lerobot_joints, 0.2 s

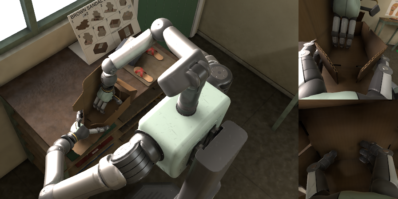R joints 90 17 -121 91 -55 -5 67, 534 -73 862, 10 5 -99, -12 99 3, 60, tips 0 -40 145, 23 38 146, 0 38 147, -23 38 146. L joints 36 44 -74 84 -18 36 124, 497 33 881, 13 -97 -20, -99 -13 -1, 126, tips 0 82 140, 23 -78 143, 0 -73 146, -23 -73 146. Torso joints 815. Base. Camera -224 608 2348, 34 -47 -81, -74 -67 8
{"right_j1.pos": 90.5, "right_j2.pos": 17.1, "right_j3.pos": -121.2, "right_j4.pos": 90.9, "right_j5.pos": -54.7, "right_j6.pos": -4.9, "right_j7.pos": 66.6, "right_grip.pos": 47, "right_thumb_x.pos": 0.0, "right_thumb_y.pos": -39.7, "right_thumb_z.pos": 144.9, "right_index_x.pos": 23.0, "right_index_y.pos": 38.1, "right_index_z.pos": 146.5, "right_middle_x.pos": 0.0, "right_middle_y.pos": 37.9, "right_middle_z.pos": 146.6, "right_ring_x.pos": -23.0, "right_ring_y.pos": 37.8, "right_ring_z.pos": 146.4, "left_j1.pos": 36.2, "left_j2.pos": 44.2, "left_j3.pos": -73.8, "left_j4.pos": 84.0, "left_j5.pos": -18.5, "left_j6.pos": 36.0, "left_j7.pos": 123.5, "left_grip.pos": 100, "left_thumb_x.pos": 0.0, "left_thumb_y.pos": 82.2, "left_thumb_z.pos": 140.4, "left_index_x.pos": 23.0, "left_index_y.pos": -78.5, "left_index_z.pos": 142.8, "left_middle_x.pos": 0.0, "left_middle_y.pos": -73.4, "left_middle_z.pos": 145.5, "left_ring_x.pos": -23.0, "left_ring_y.pos": -72.9, "left_ring_z.pos": 146.5, "t1.pos": 814.9, "forward.pos": 0.0, "left.pos": 0.0, "turn_left.pos": 0.0}

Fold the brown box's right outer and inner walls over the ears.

{"right_j1.pos": 89.5, "right_j2.pos": 17.1, "right_j3.pos": -121.9, "right_j4.pos": 90.5, "right_j5.pos": -53.8, "right_j6.pos": -5.9, "right_j7.pos": 66.3, "right_grip.pos": 47, "right_thumb_x.pos": 0.0, "right_thumb_y.pos": -39.8, "right_thumb_z.pos": 145.5, "right_index_x.pos": 23.0, "right_index_y.pos": 38.7, "right_index_z.pos": 147.8, "right_middle_x.pos": 0.0, "right_middle_y.pos": 37.5, "right_middle_z.pos": 146.5, "right_ring_x.pos": -23.0, "right_ring_y.pos": 37.5, "right_ring_z.pos": 146.4, "left_j1.pos": 36.1, "left_j2.pos": 43.7, "left_j3.pos": -73.8, "left_j4.pos": 83.6, "left_j5.pos": -18.5, "left_j6.pos": 36.0, "left_j7.pos": 123.8, "left_grip.pos": 97, "left_thumb_x.pos": 0.0, "left_thumb_y.pos": 72.1, "left_thumb_z.pos": 145.3, "left_index_x.pos": 23.0, "left_index_y.pos": -75.8, "left_index_z.pos": 144.4, "left_middle_x.pos": 0.0, "left_middle_y.pos": -67.9, "left_middle_z.pos": 148.5, "left_ring_x.pos": -23.0, "left_ring_y.pos": -56.3, "left_ring_z.pos": 151.3, "t1.pos": 814.0, "forward.pos": 0.0, "left.pos": 0.0, "turn_left.pos": 0.0}
